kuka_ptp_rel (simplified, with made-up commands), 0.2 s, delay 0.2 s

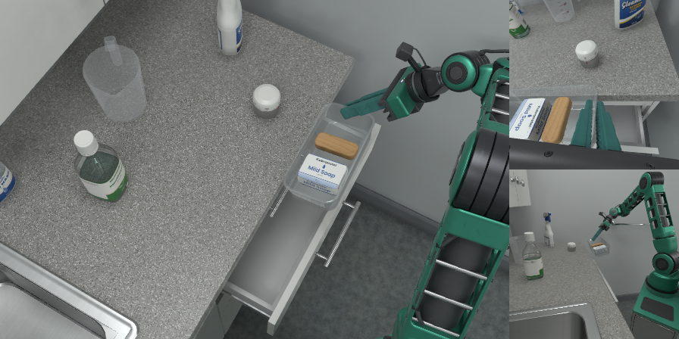R joints 23 21 -18 107 -68 37 154, 799 -137 985, 32 59 -74, 65 -71 -28, 8. Camera 219 240 2054, 42 -12 -90, -27 -96 0

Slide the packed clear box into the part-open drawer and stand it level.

PTP_REL {A1 0.19, A2 1.90, A3 -0.56, A4 1.47, A5 1.43, A6 -1.55, A7 -3.58}
GRIP(5.2)
